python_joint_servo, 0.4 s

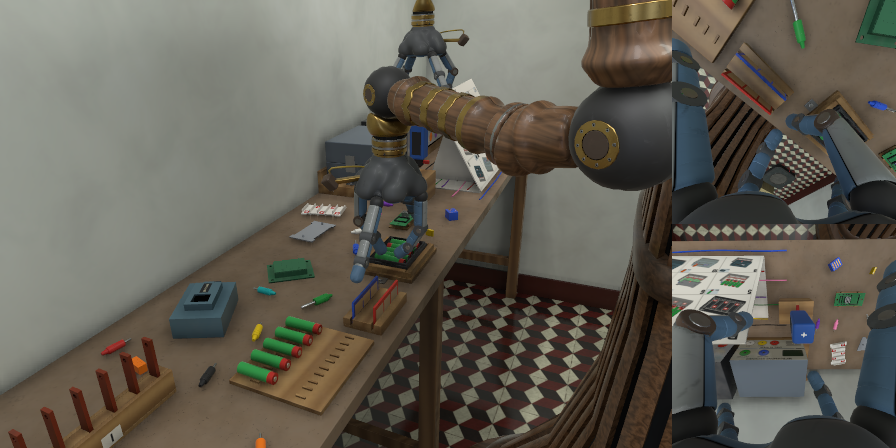R joints 91 63 -103 105 60 -85 -26, 517 -542 281, 0 0 -100, 71 71 0, 121, tips 0 -70 179, 146 0 158, 0 70 179, -146 0 158. L joints -22 -13 -11 108 -2 -95 -147, 373 28 102, 0 0 -100, 100 1 0, 14, tips 0 17 178, 142 0 161, 0 -17 178, -142 0 161. Torso joints 634. Base. Camera 34 820 513, 46 -80 -39, -88 -47 -5
right.servo_j([1.585, 1.101, -1.805, 1.832, 1.053, -1.487, -0.458])
right.gripper.move(0.121)
right.move_thumb(0.000, -0.070, 0.179)
right.move_index(0.146, 0.000, 0.158)
right.move_middle(0.000, 0.070, 0.179)
right.move_ring(-0.146, 0.000, 0.158)
left.servo_j([-0.390, -0.227, -0.188, 1.891, -0.039, -1.659, -2.566])
left.gripper.move(0.014)
left.move_thumb(0.000, 0.017, 0.178)
left.move_index(0.142, 0.000, 0.161)
left.move_middle(0.000, -0.017, 0.178)
left.move_ring(-0.142, 0.000, 0.161)
torso.move(0.634)
base.move(0.000, 0.000, 0.000)

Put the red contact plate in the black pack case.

right.servo_j([1.585, 1.101, -1.805, 1.831, 1.053, -1.487, -0.459])
right.move_middle(0.000, 0.071, 0.179)
left.servo_j([-0.366, -0.318, -0.104, 1.940, -0.034, -1.620, -2.672])
left.gripper.move(0.007)
left.move_thumb(0.000, 0.012, 0.176)
left.move_index(0.143, 0.000, 0.160)
left.move_middle(0.000, -0.011, 0.175)
left.move_ring(-0.143, 0.000, 0.160)
